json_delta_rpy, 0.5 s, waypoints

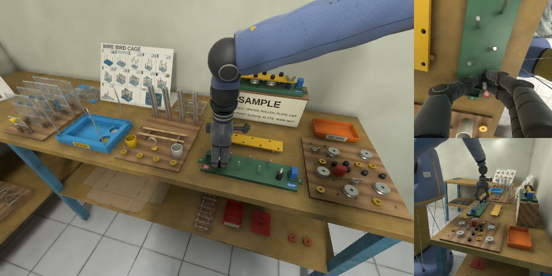R 570 146 40, -1 1 -100, -97 -26 0, 14, tips 0 -20 177, 15 16 178, -15 17 178. Camera 135 28 543, 69 27 -67, 36 -93 0

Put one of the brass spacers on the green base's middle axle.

{"arm": {"position": {"x": 0.2, "y": 0.0, "z": 25.7}, "rotation": {"roll": -0.4, "pitch": -0.2, "yaw": 0.0}, "grip": 0.11, "thumb": {"thumb_x": 0.0, "thumb_y": -0.3, "thumb_z": 0.0}, "index": {"index_x": 0.0, "index_y": 4.2, "index_z": 0.0}, "middle": {"middle_x": 0.0, "middle_y": 1.8, "middle_z": 0.0}}}
